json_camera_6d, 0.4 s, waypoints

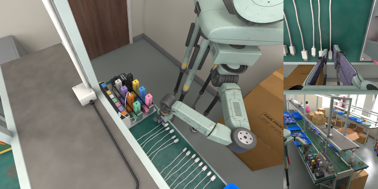R 138 180 980, 0 58 82, -58 -66 47, 16. Base. Camera 928, 0 -57 -82
{"arm": {"position": [0.138, 0.180, 0.980], "rotation": [-0.812, 0.477, -0.336, -0.583, -0.665, 0.467], "gripper": 0.016}, "base": [0.000, 0.000, 0.000]}

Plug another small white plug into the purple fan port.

{"arm": {"position": [0.138, 0.180, 0.983], "rotation": [-0.812, 0.476, -0.337, -0.583, -0.665, 0.466], "gripper": 0.016}, "base": [0.001, 0.000, 0.000]}
